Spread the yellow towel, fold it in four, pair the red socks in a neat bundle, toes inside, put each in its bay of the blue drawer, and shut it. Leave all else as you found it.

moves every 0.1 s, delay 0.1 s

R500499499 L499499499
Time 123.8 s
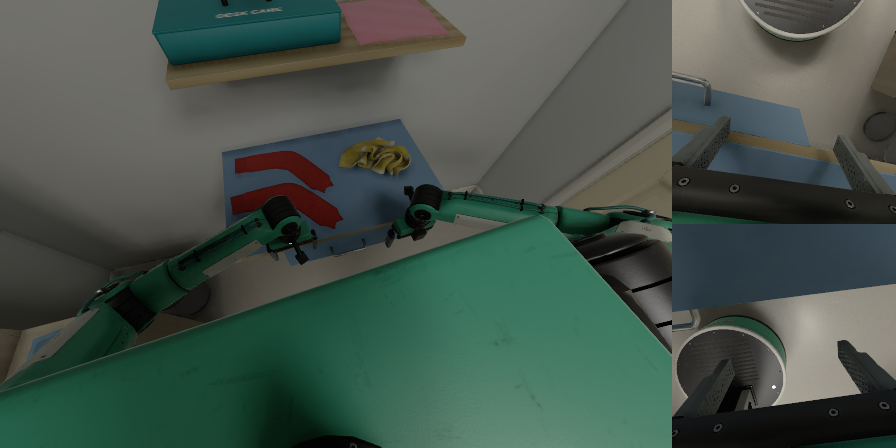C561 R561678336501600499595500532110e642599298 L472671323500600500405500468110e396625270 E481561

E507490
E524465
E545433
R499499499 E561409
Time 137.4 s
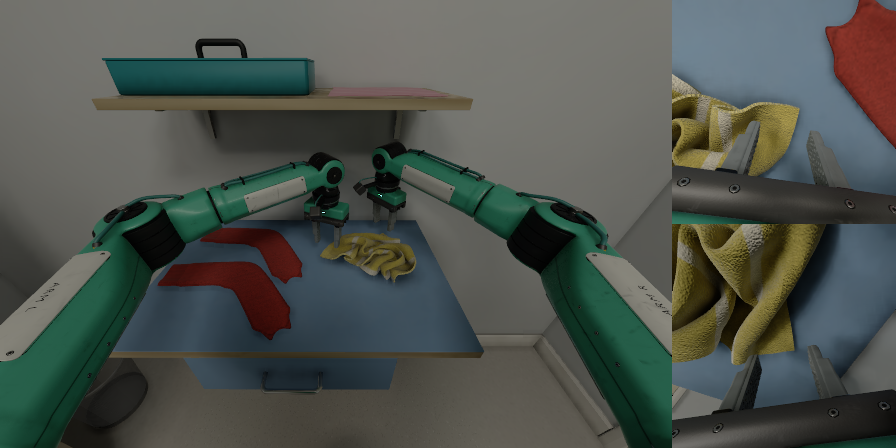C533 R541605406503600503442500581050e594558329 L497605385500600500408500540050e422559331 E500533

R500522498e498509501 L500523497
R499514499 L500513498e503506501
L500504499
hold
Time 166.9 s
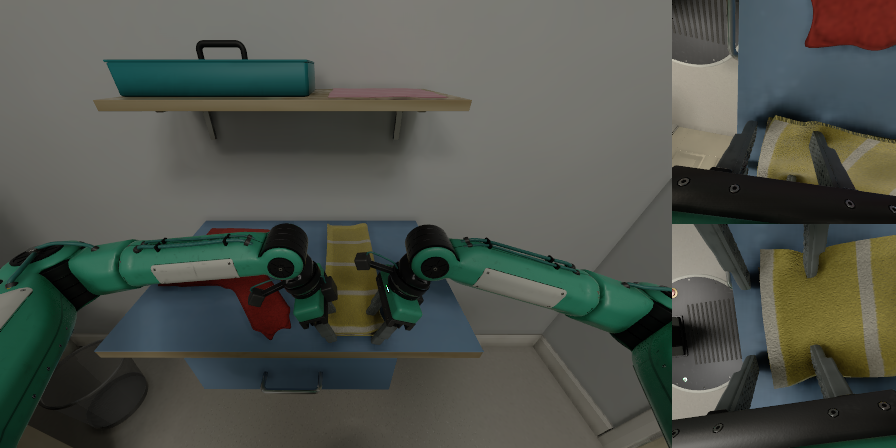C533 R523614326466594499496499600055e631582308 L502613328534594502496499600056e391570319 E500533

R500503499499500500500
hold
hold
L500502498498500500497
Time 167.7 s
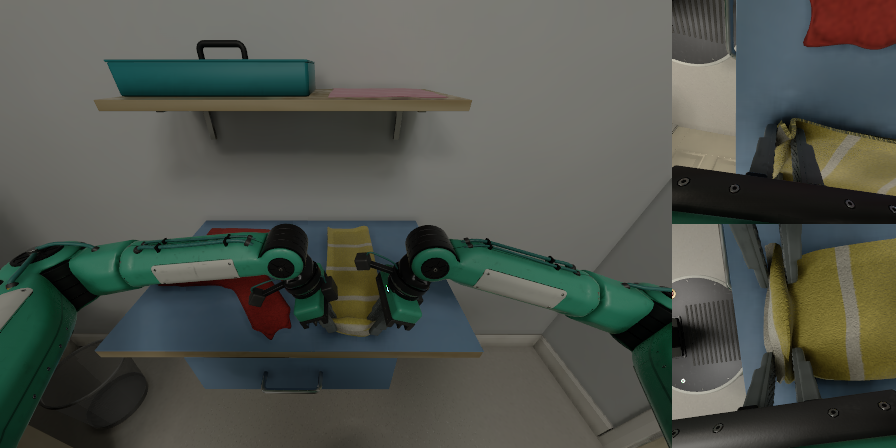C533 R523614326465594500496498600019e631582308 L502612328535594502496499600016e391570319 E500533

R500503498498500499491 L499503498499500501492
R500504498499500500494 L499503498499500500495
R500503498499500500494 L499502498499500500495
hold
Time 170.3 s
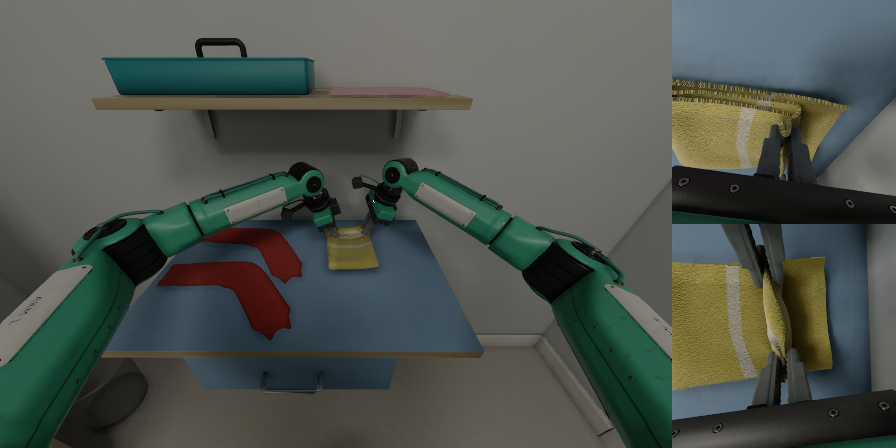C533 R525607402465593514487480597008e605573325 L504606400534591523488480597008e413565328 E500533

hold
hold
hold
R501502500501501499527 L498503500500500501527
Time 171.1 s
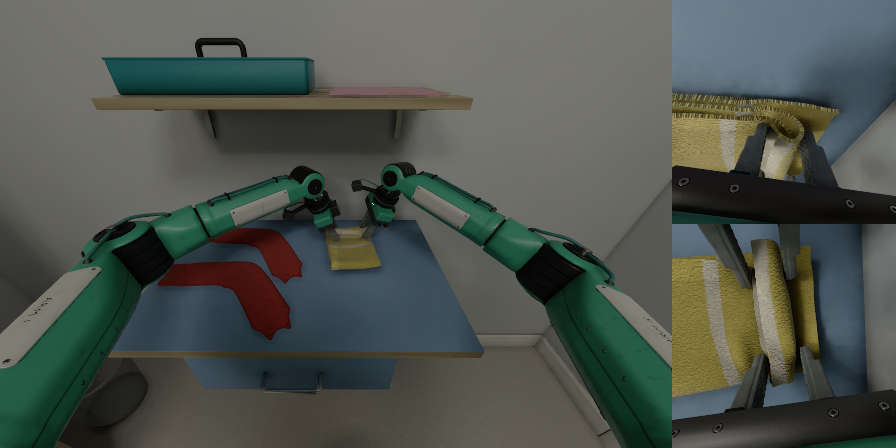C533 R526609405466593516488479597035e603575325 L504608403534591523488480597035e415567329 E500533

R499497511 L499496511
R497492521 L497491522
R495479519e477482510 L495477521e516487503
R494467509500499499500 L490466513500498500500e506481502
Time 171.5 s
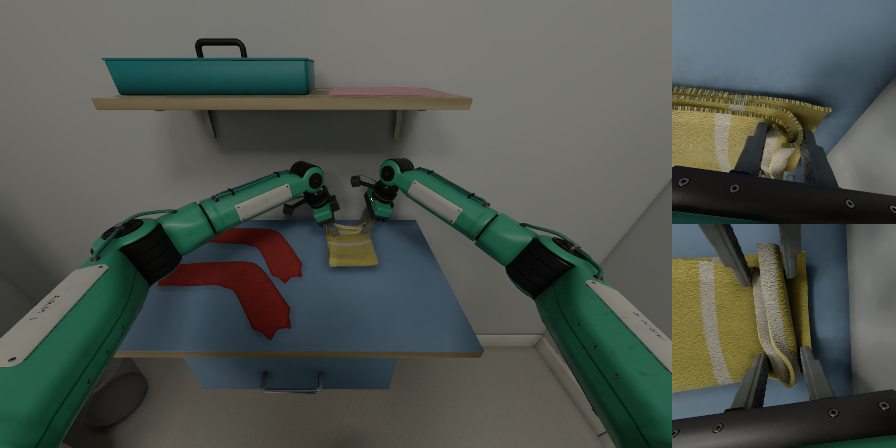C533 R525608411466593515488480597035e598573327 L503606408534591523488480597035e418566330 E500533

R485468491500497497500 L473468504498490501500e492484498
R473481475499494494500 L455483500495482501500e479490495
R463493465498493492500 L442495500493477502500e472494492
R459497461498492492500 L438498499492476502500e469495489
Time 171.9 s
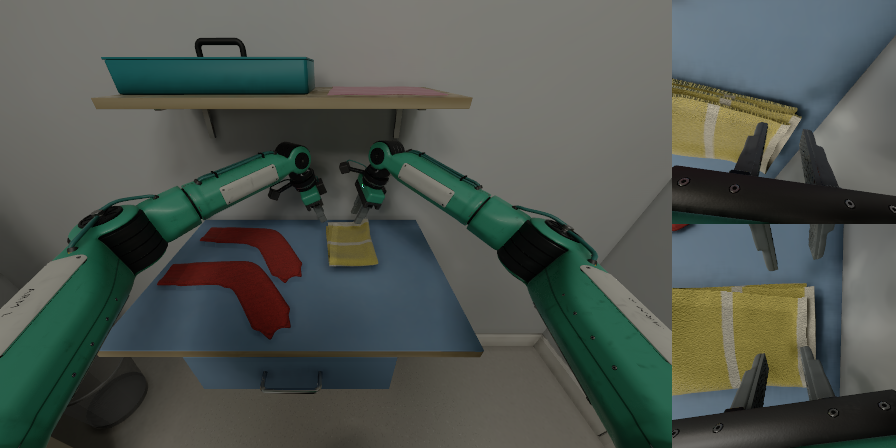C533 R517597406471595512481481596035e593565330 L490595411529593524471484594035e414559329 E500533

R458499458498491491500 L438499498492476502500e472496490
R459499458498491491503 L438499498492476502500e475496490
R459500458498491491500 L438500498492476503500
R459500458497492492500 L438499498493476503500
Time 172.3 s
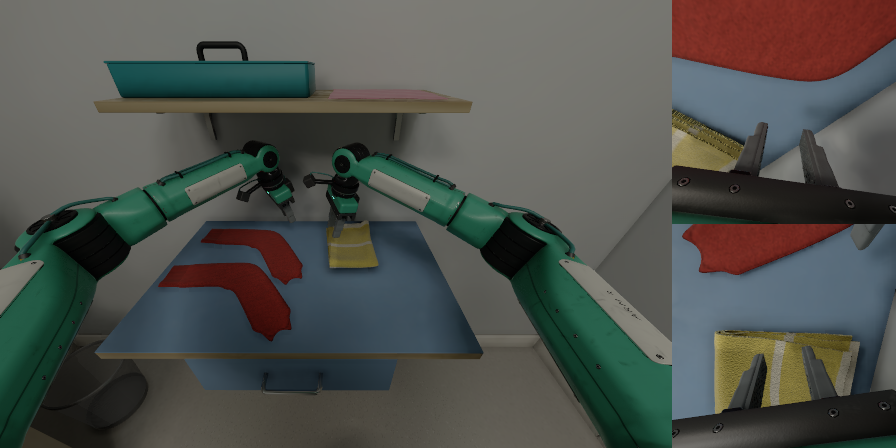C533 R500598389482598507467487594038e585563332 L464596411518596521440494580035e401557324 E500533

R459498458497492492500 L439499498493476503500
R459499458498491491500 L438499498492476502503e486496493
R459499458498491491500 L439499498492476502500e489495494
R462499461498492492500 L438498498492476502500e491496494
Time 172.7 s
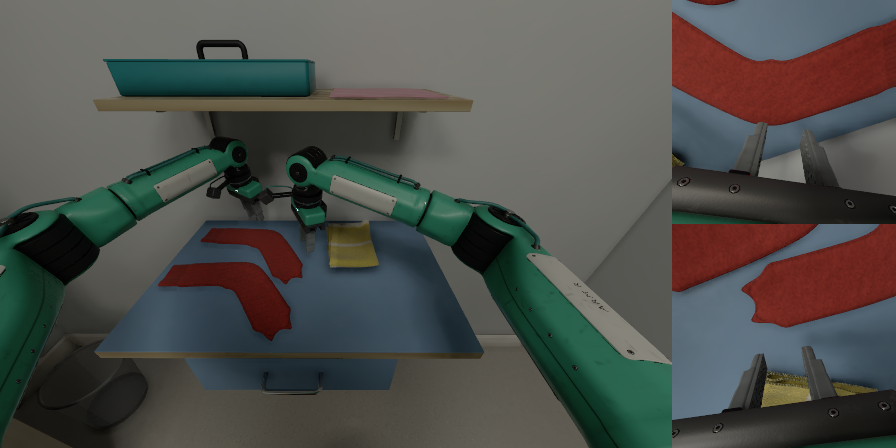C533 R483598372494600502455495589038e571561333 L437596410509599515416499554038e392556319 E500533

R476500475498495495500 L439499498492476503500e495497496
R492499490 L439499499493476503500e497496498
L441498499493476503500
L444498498493478503500
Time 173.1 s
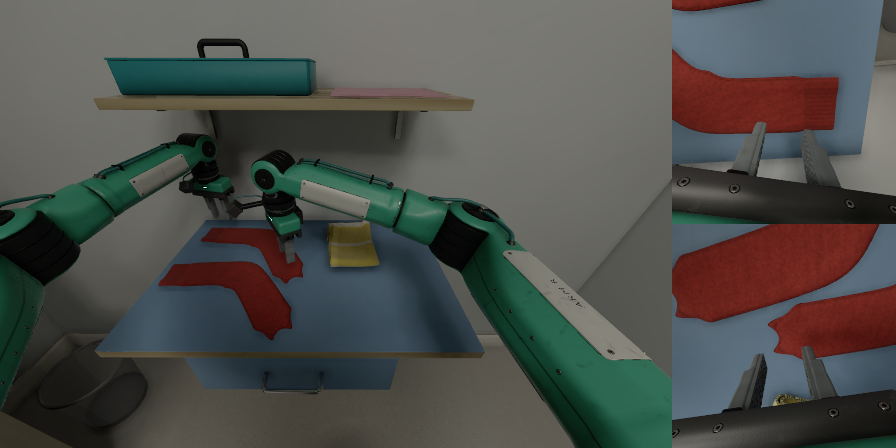C533 R474598363500600500449500586038e560559333 L412596410502600506402501522038e389554317 E500533

L464499497495486502500
L487499498
hold
hold
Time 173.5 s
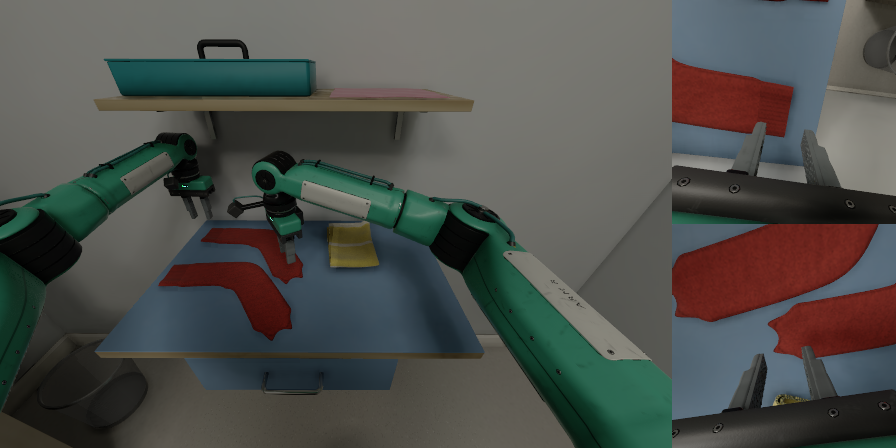C533 R474598364500600500449500586038e561559333 L399596409500600500400500505038e389553317 E500533

hold
hold
L503498498
hold
hold
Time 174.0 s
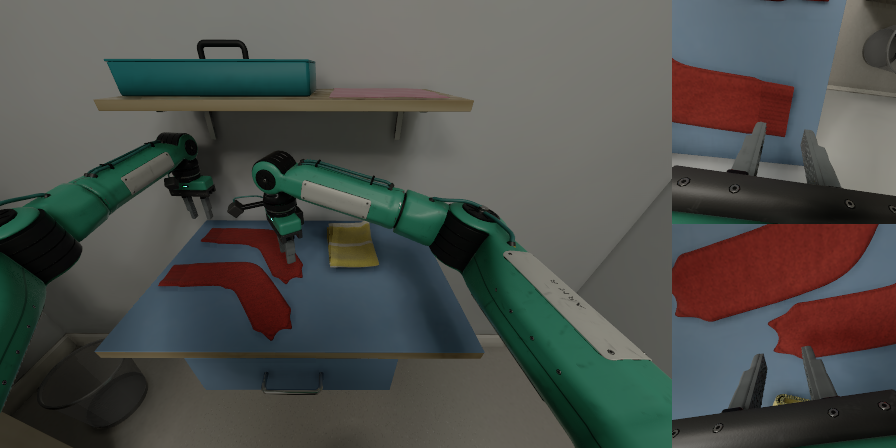C533 R474598364500600500449500586038e561559333 L399596409500600500400500506038e389553317 E500533

hold
R500520500 L501520500
R500540500 L501540501
R500546500 L501546501
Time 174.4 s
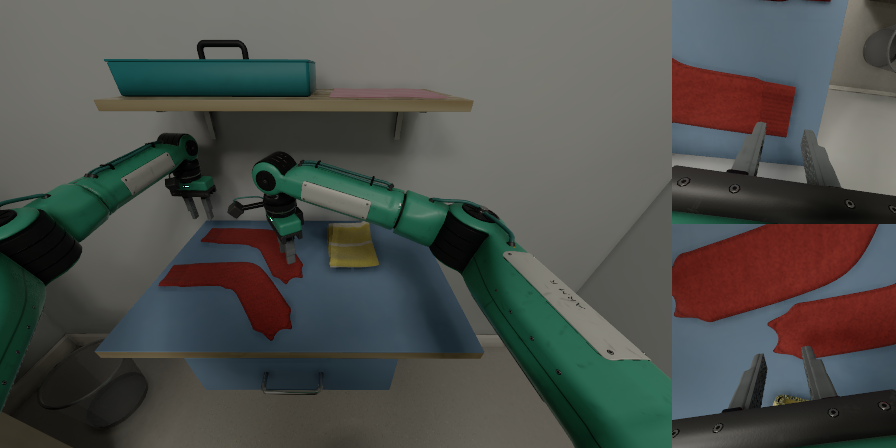C533 R474600364500600500449500586038e560561333 L399599410500600500400500506038e389555317 E500533

R501536499 L501535500
R501519498e502509499 L501518498
R501506499501500500481 L502505498501500500481e503502503
R499502502500500500500 L505502498e503499503
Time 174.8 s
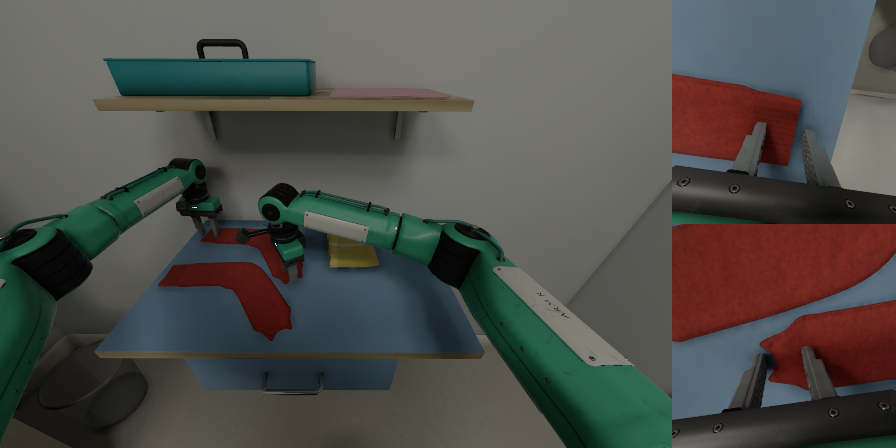C533 R474615364500600500449500586038e561569333 L399614410500600500400500506038e388562317 E500533

R497501505499500500490 L507502499500500500470
R496501507499500500491 L508502499
R496501507500500500493 L509502499
R498501505
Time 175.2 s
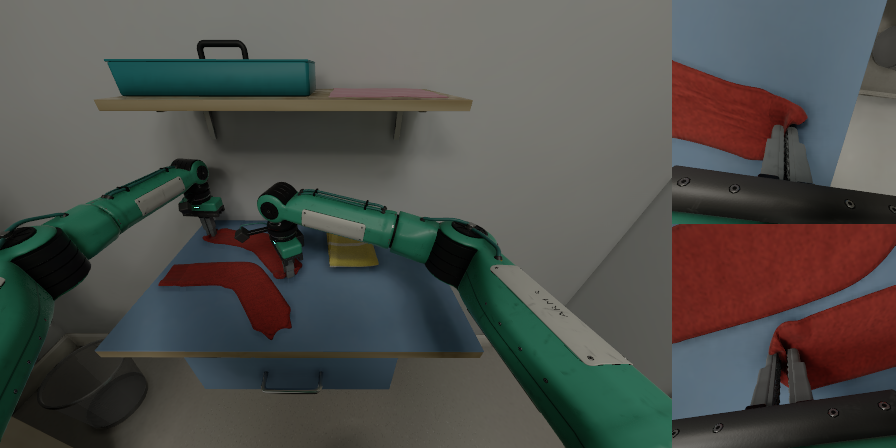C533 R473615366500600500449500586009e559568333 L401613410500600501400500506002e388561317 E500533

R500501502500500500495
hold
hold
R499483496 L503483493500499500500
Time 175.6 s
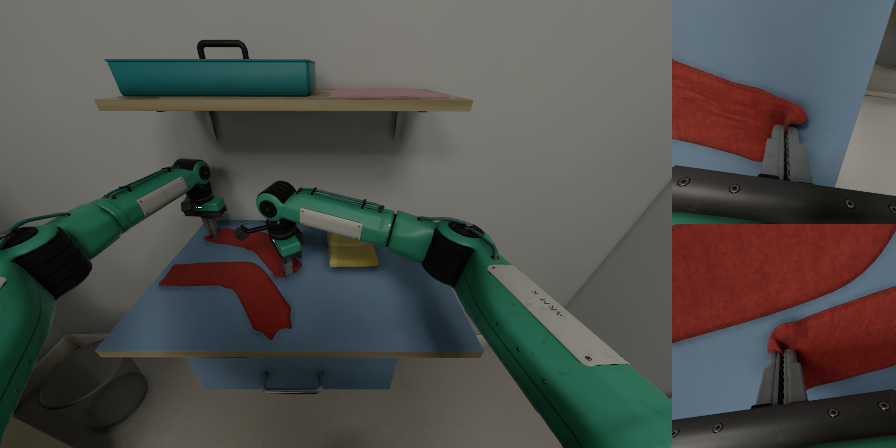C533 R472615367500600500449500586002e558568333 L403613410500600501400500505002e389561318 E500533

R498465492500499500500 L503466487
R498456486 L502455481500499500500
R500461481501499500500 L503458476
R502471475502497501500e508486501 L503469468499497497500e477489480
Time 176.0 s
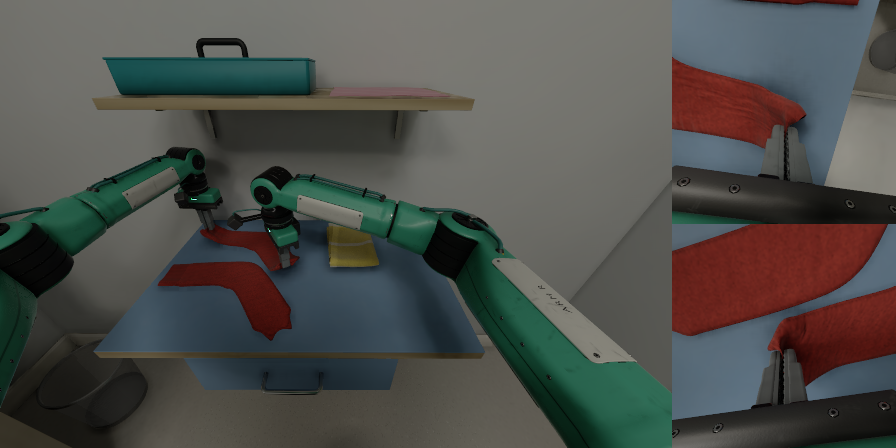C533 R471604364500600500448500586002e558563333 L403603405500600501400500504002e384557314 E500533

R504479469504496503500 L502480458499496494500
R506487462506495504500 L501488449500495492500
R507493459506495505500 L501493446500495492500
R506503464506496505500 L500502453499496491500
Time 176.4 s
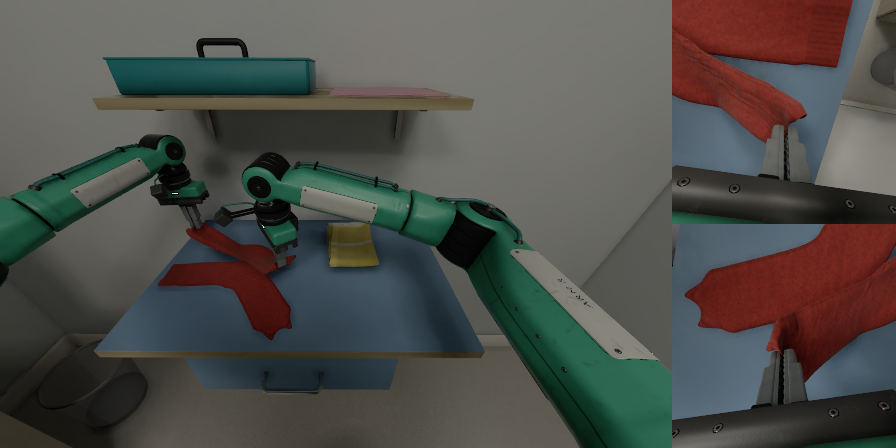C533 R472595352496600506444492583002e564558333 L404593389507600501400507499002e370555302 E500533

R504512472507498505500 L500511464499497491500e476511470
R501521480507499505500 L498520476499498490500e482511475
R498525484507499505500 L495525483500499490500
R495523483506499505500 L492524484500500491500
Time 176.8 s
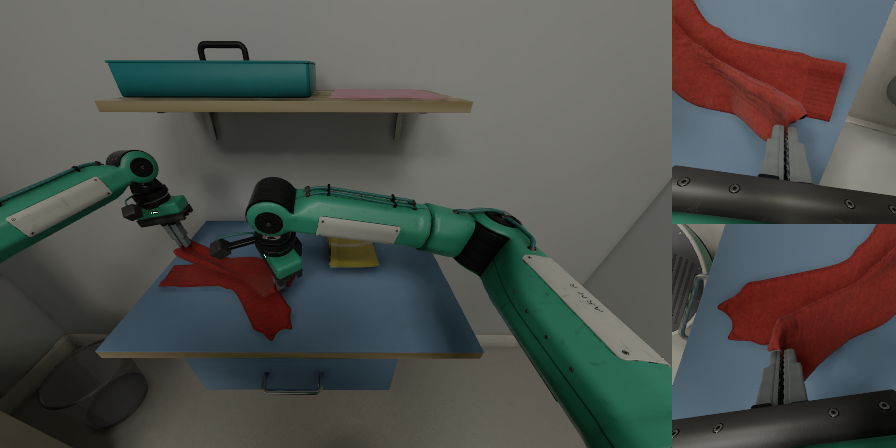C533 R474599340489598516442480579002e571563333 L404598374519598501402519495002e359560288 E500533

R494519481506500505500 L490519483500500493500
R495517479506500505500 L489517481500500493500
R495516480505500504500 L490516482501500493500
R497510487 L494510489
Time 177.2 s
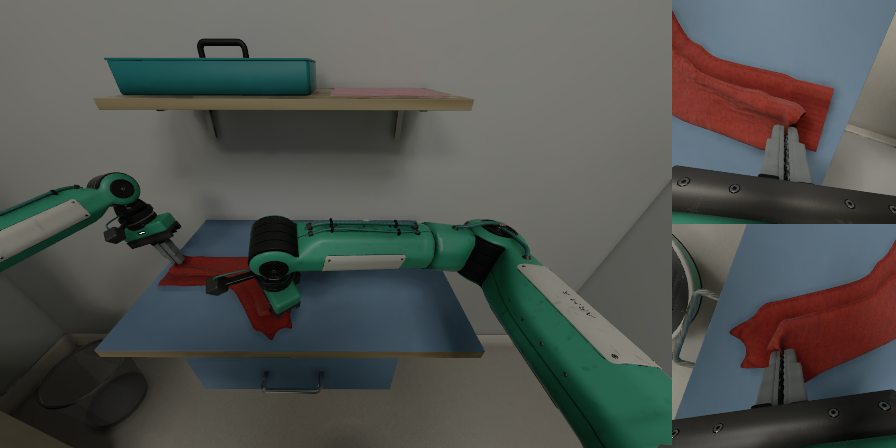C533 R471608333482595525444469577002e572568333 L399607367530595501405531495002e353564278 E500533

R499504494501500501500
L501498499
L501498499
hold
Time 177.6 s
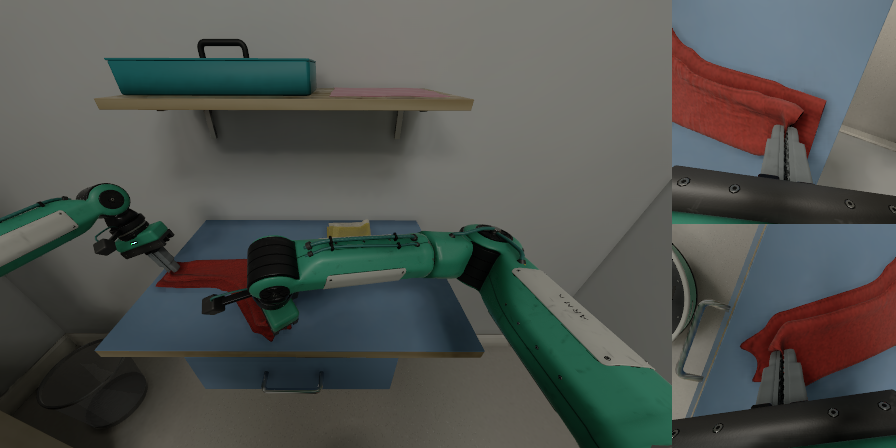C533 R470611329480594527444466576002e572570333 L398609365534594502406534495002e351565275 E500533

hold
L500499500
L500499500
L500499499
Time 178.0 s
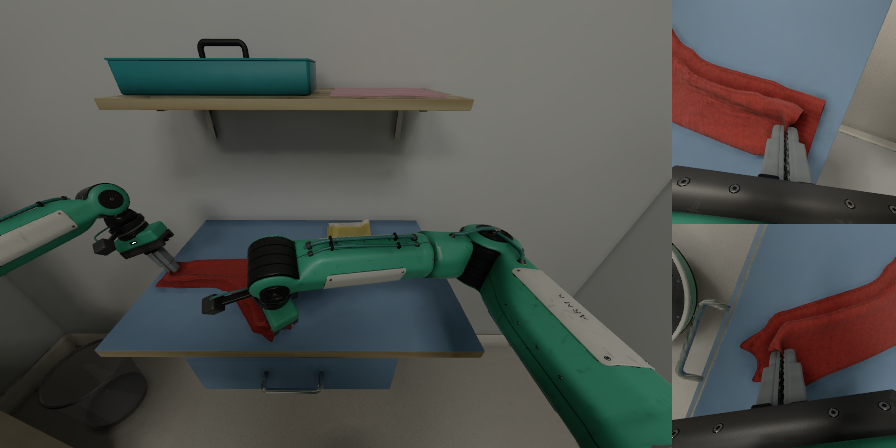C533 R470611329480594527444466576002e572570333 L397609365534594502406534495002e351565275 E500533

hold
hold
hold
R501499499500500500523 L501499499500500500523
hold
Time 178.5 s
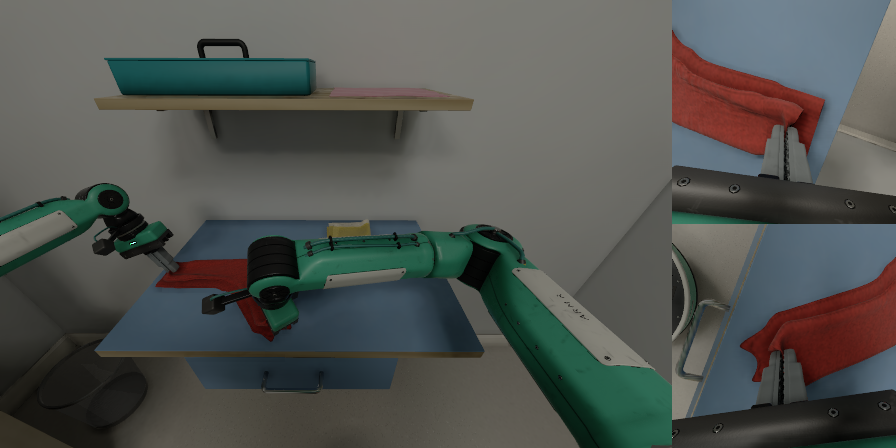C533 R470611329480594527444466576004e572570333 L397609365534594502406534495002e351565275 E500533

hold
hold
R505499494 L493498499
R512498484e509497500 L480496498
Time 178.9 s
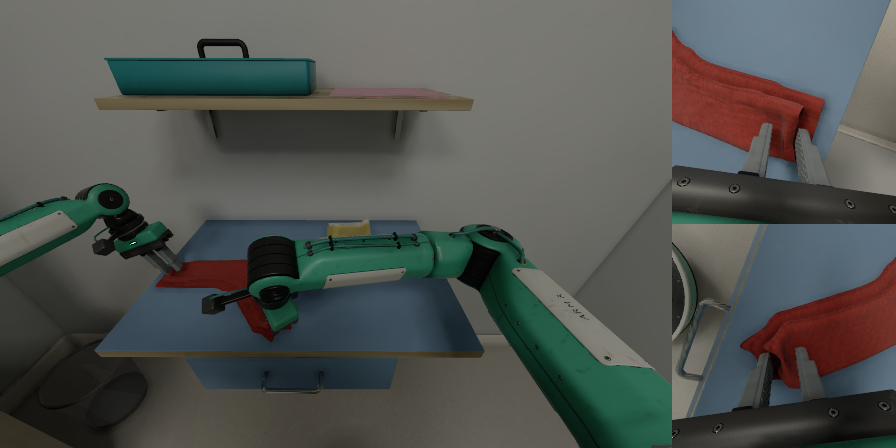C533 R470611329480594527444466576025e572570333 L397610365534594502406534495025e351565275 E500533

R516490479 L475487498
R514477482 L481472498
R514470494500501500504 L499467494501504501504
R517472509499505499500 L522474487502509504500
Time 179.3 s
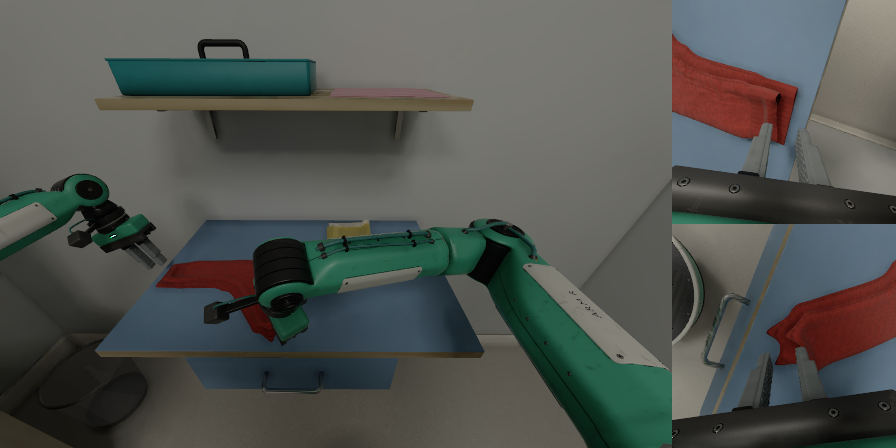C533 R476605323480594528444466576025e575567333 L389602364534594502406534495025e350564273 E500533

R524480525497509499508 L542484481503514507506e502494506
R530488538496511499500 L554492477503518508500e504495510
R535494546496513499508 L559497474503520508505e507496513
R535497547496514498500 L561499473504520508500e509497517
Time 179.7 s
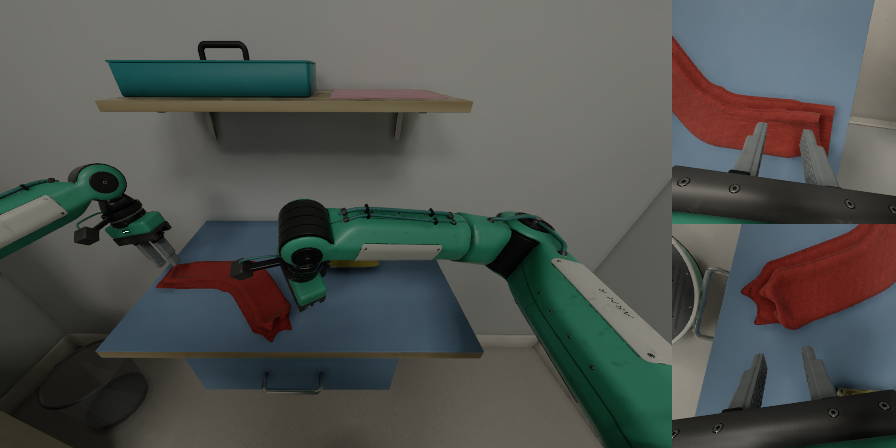C533 R486598335485595526454470584046e583563332 L406597356525597500405524518041e351562274 E500533

R535496547497514498508 L560498474504520508506e512495523
R534496546497514498500 L559497474504520508500
R535495547497514499508 L560497474504519508506
R535496546496514499500 L560498474504519508500
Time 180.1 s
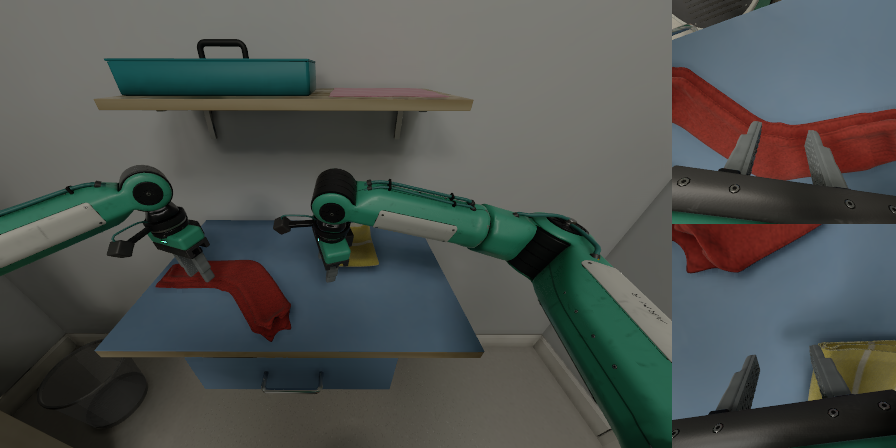C533 R500597355492597523472476593062e594562330 L431596346512599501412511546053e355559283 E500533

R535496547496514499508 L560498474504520508506
R534496547497514498500 L559497474504520508500e536489543
R527497536498511498500 L559497474503519508505
R514497517 L560498474503519508500
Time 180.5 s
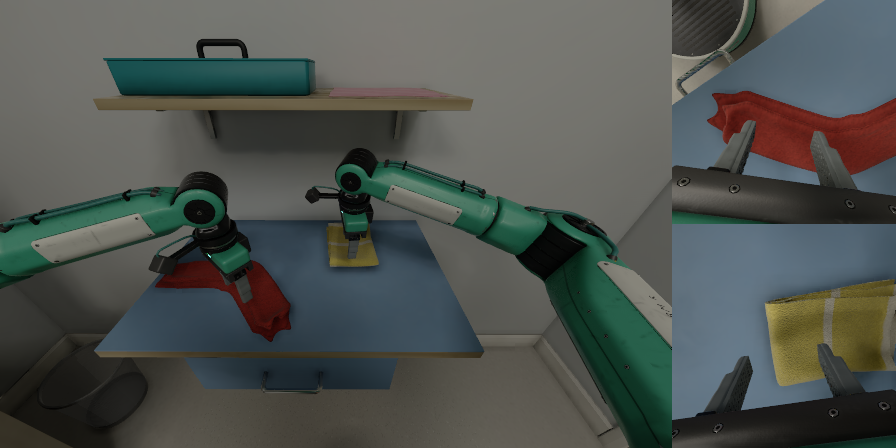C533 R514595375498598518491482598070e598562328 L456596335500600505428497569064e367556299 E500533

R504498503 L547498479503515507500
L523499489502508503500
hold
R498499498500500500500 L498500499
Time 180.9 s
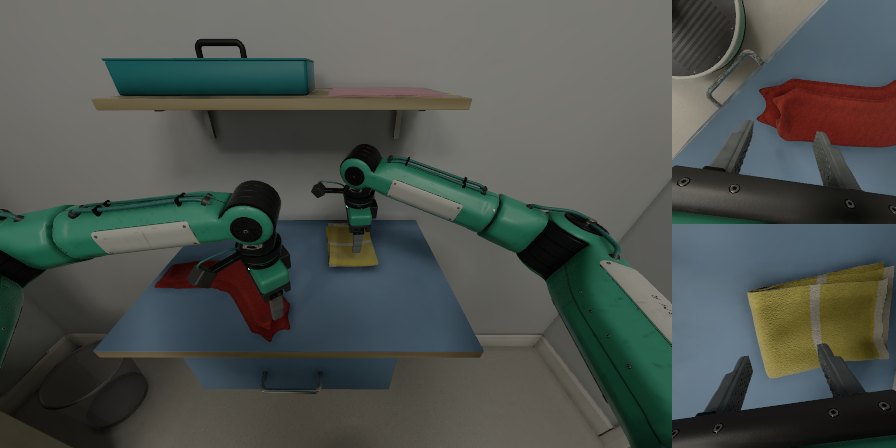C533 R516595377499598517493483598070e598561328 L471596329494599509441489580064e383552313 E500533

hold
hold
L501519498
L501539497
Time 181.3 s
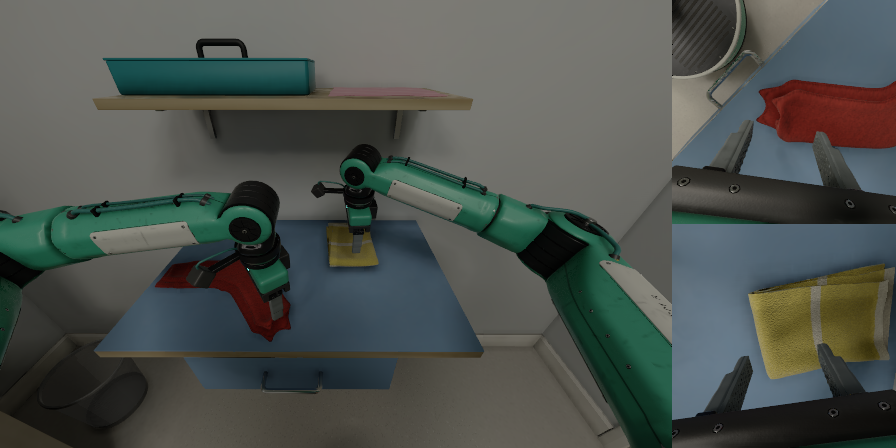C533 R516595377499599517493483598070e598561328 L471596329494599509441489580064e383552313 E500533

L500544498
L499535500
L500520500
L500507500500500500468
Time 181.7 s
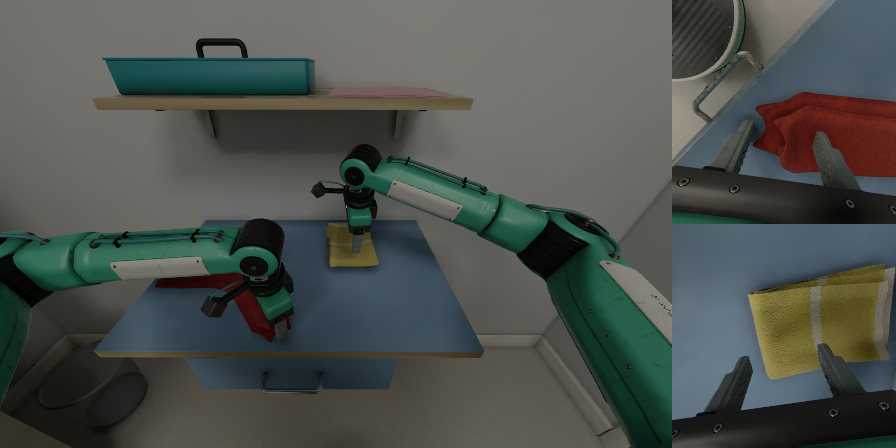C533 R516595377499599517493483598070e599561328 L471613328494599508441490580063e382561313 E500533

L498501503
R501500500 L495501507500500501460
L493500510501500501460e495497497
L494500508501500500476
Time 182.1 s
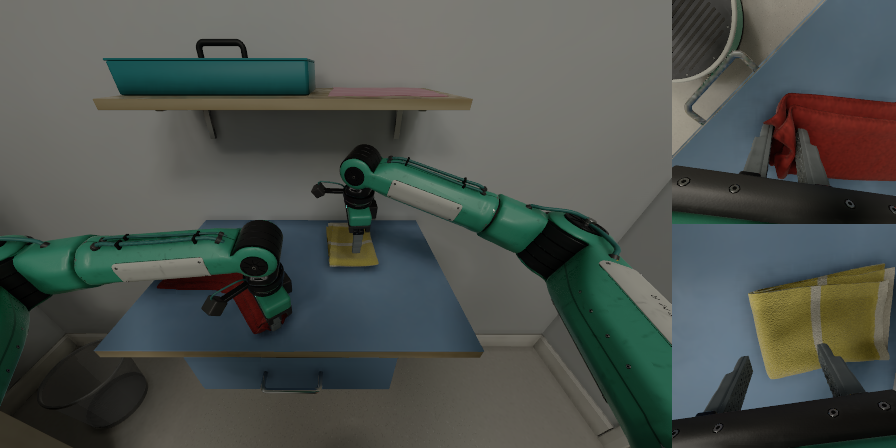C533 R516595377499599517493483598070e598561328 L469613331494599508441490580014e381563312 E500533

L496501505
hold
hold
hold
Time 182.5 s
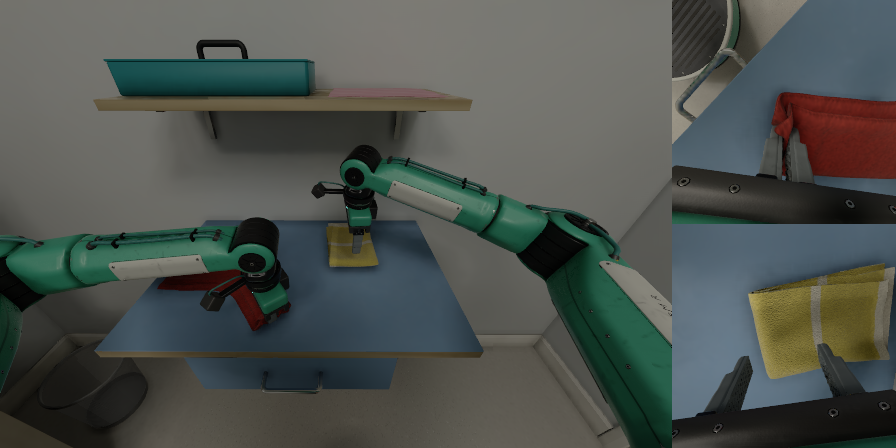C533 R516595377499598517493483598070e599561328 L468613333494599509441489580005e380562312 E500533

hold
hold
L489485507497496496500
L478469516494492492500
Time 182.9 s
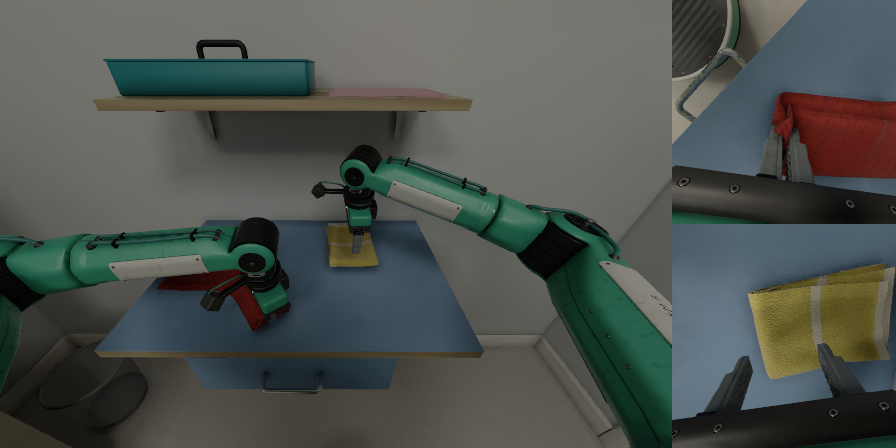C533 R516595377499598517493483598070e598561328 L468613333494599508441490580004e380562312 E500533

L472461520493489490500
L472464519493489490500
L473470519492487488500
L473478520490484486500
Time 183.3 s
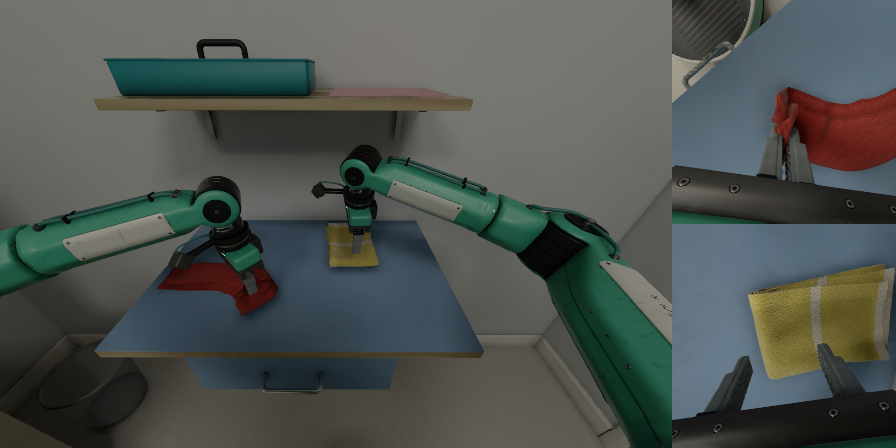C533 R516595377499598517493483598070e599561328 L456598341509600498429508570004e370559303 E500533

L472488520488482484500
L471496521488482483500e483508480
L470506521488482483500
L469512522489482484500
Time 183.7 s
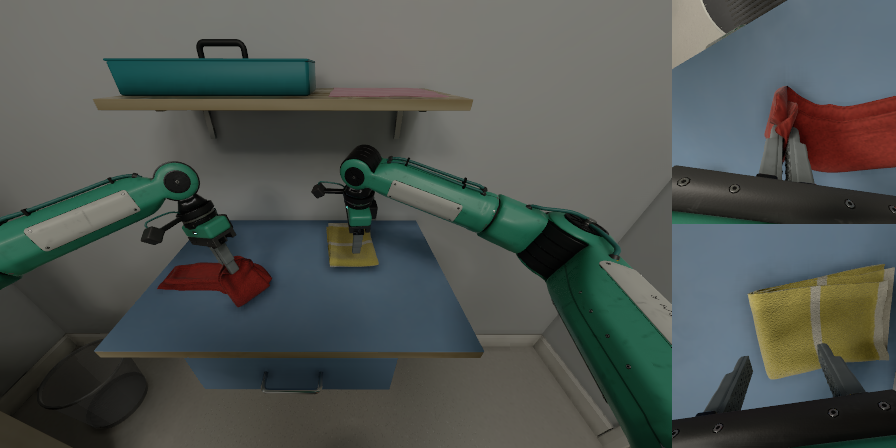C533 R516595377499598517493483598070e599561328 L444594350534593487419536547004e362561293 E500533

L470518520490484486500
L473520519492487488500
L478522516496492493500
R501499499 L483521512
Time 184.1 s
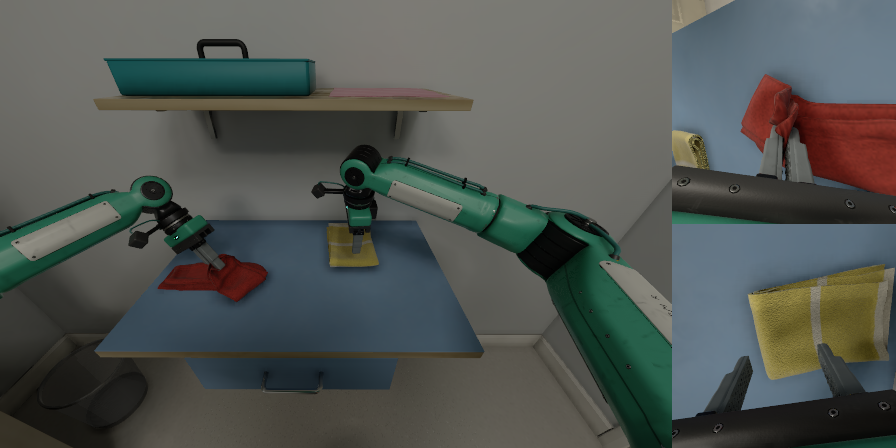C533 R516595377499598517493483598070e599561328 L431602359555582484421557524004e358568286 E500533

L491513506
L497504502
hold
hold
hold
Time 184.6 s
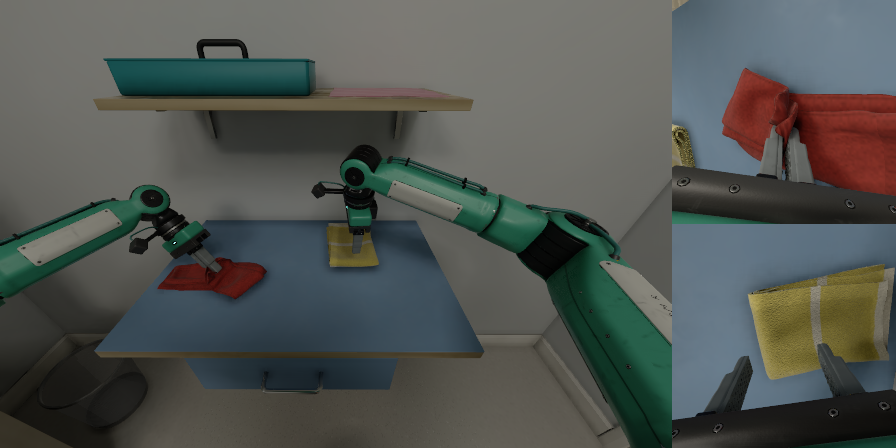C533 R516595377499598517493483598070e599561328 L428607362555582485421557523004e357570286 E500533

hold
L502498499
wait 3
L501499499499500500516
hold
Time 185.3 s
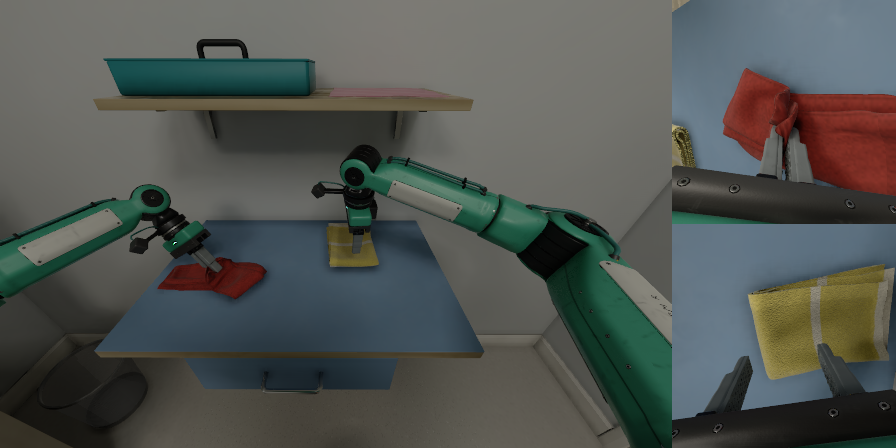C533 R516595377499598517493483598070e599561328 L428607362555582485421557523004e358570286 E500533

hold
hold
L494499501
L482499505
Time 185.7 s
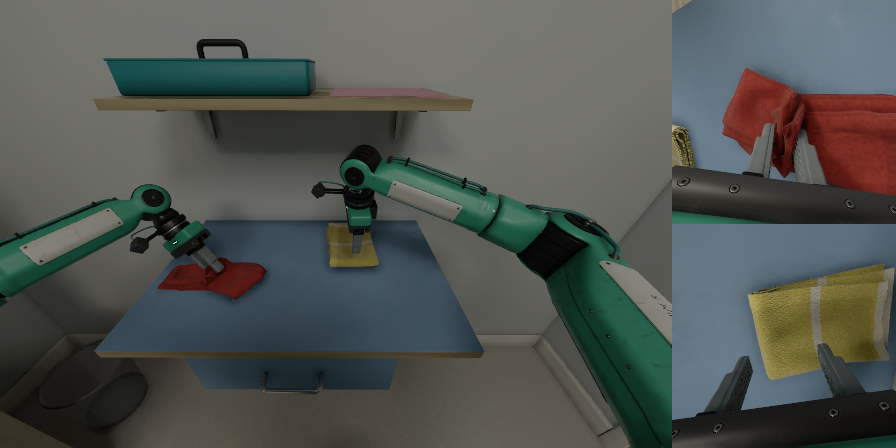C533 R516595377499598517493483598070e599561328 L428607362555582484421557523020e358570286 E500533

L474497507
L472493507e499494499
L477483505
L484468504
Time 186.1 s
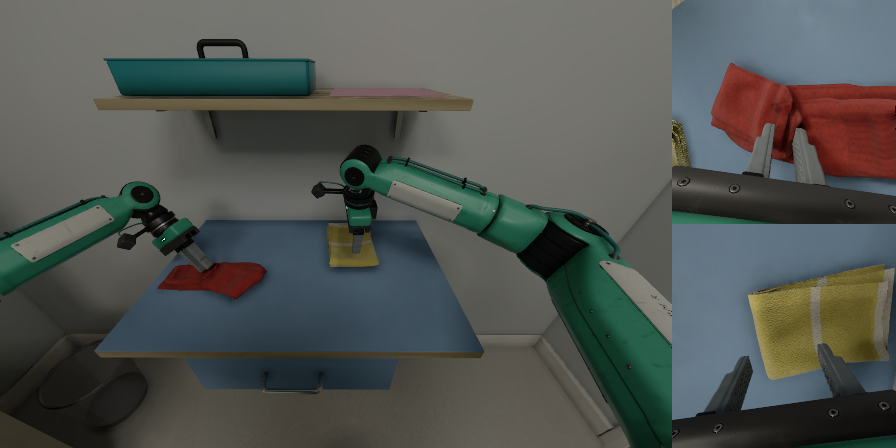C533 R516595377499599517493483598070e599561328 L418606364555582484422558522020e357569285 E500533

L485467501501497506507
L480478499502491515500
L473492497503487521509
L470498496503485523500
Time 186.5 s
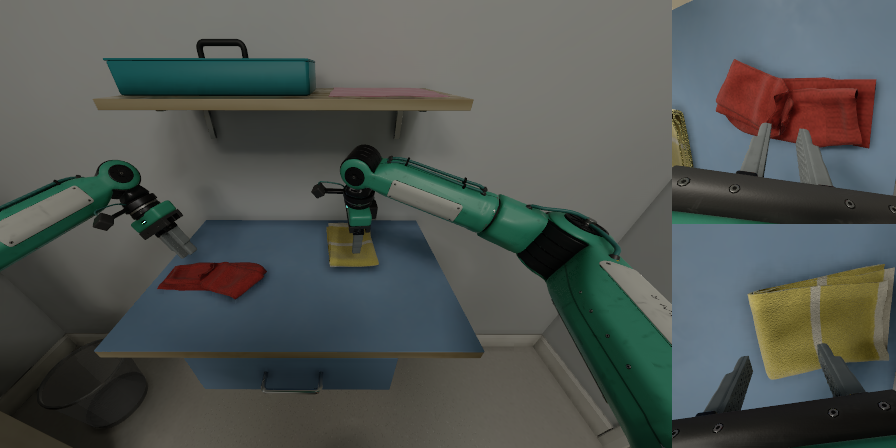C533 R516595377499599517493483598070e599561328 L410596365548587488415550518027e356564284 E500533

L469500496503485523508
L469500497503486523500
L476499498502489518500
L489499498501494509500
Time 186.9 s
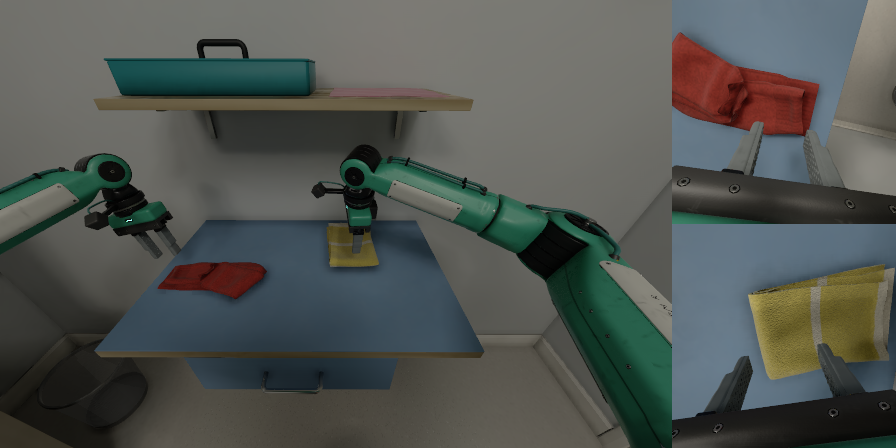C533 R516595377499598517493483598070e599561328 L397596364519598499402519500043e353560279 E500533

hold
hold
hold
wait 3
L503519494500500500506e499503498
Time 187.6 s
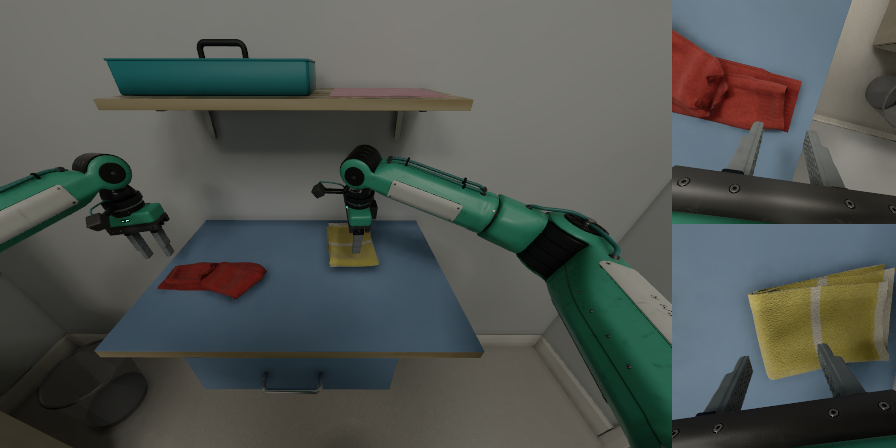C533 R516595377499598517493483598070e599561328 L394596364511599501401511495043e353559279 E500533

L506539490e496508493
L506544491
L505535495
L504520498
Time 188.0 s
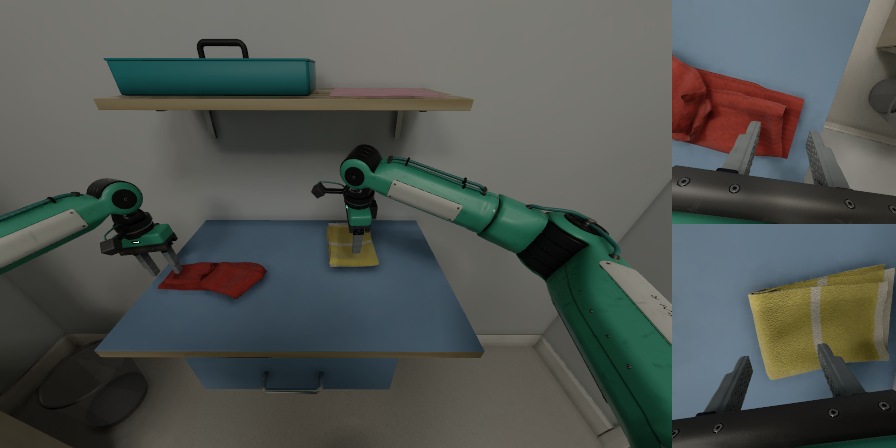C533 R516595377499598517493483598070e599561328 L396610361511599501401511495049e352562276 E500533

L502506499500500501475
L504501500
L507501500500500500463
L508500500
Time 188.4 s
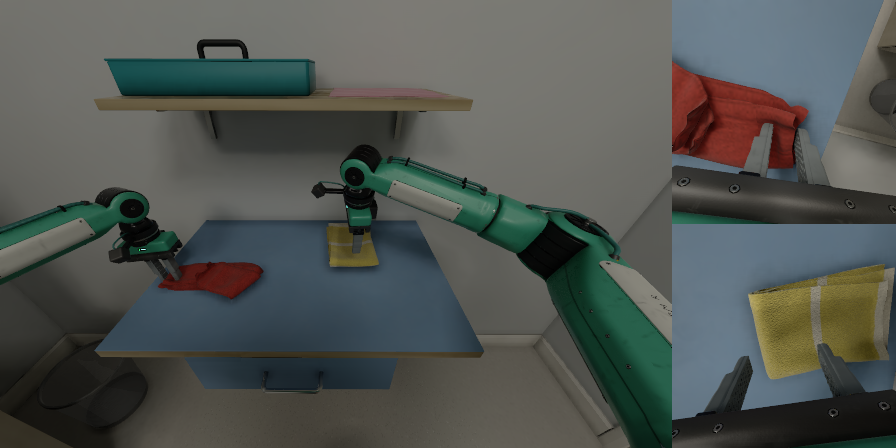C533 R516595377499598517493483598070e599561328 L397613362510599501401510495014e352564276 E500533

L508501499
L506501499
hold
L502501499
